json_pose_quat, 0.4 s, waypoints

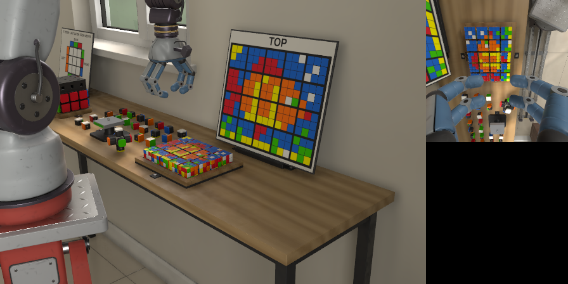R 612 -358 975, 1 0 -100, -38 92 0, 39, tips 19 -27 130, 18 28 130, -18 27 130, -18 -27 130. Base. Camera -568 -62 1286, 89 -31 -34, -34 -94 -2
{"arm": {"position": [0.612, -0.358, 0.975], "rotation": [0.004, -0.194, 0.981, -0.001], "gripper": 0.039, "thumb": [0.019, -0.027, 0.130], "index": [0.018, 0.028, 0.130], "middle": [-0.018, 0.027, 0.130], "ring": [-0.018, -0.027, 0.130]}, "base": [0.000, 0.000, 0.000]}

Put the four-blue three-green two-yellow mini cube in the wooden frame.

{"arm": {"position": [0.602, -0.369, 1.009], "rotation": [0.001, -0.189, 0.982, 0.001]}}
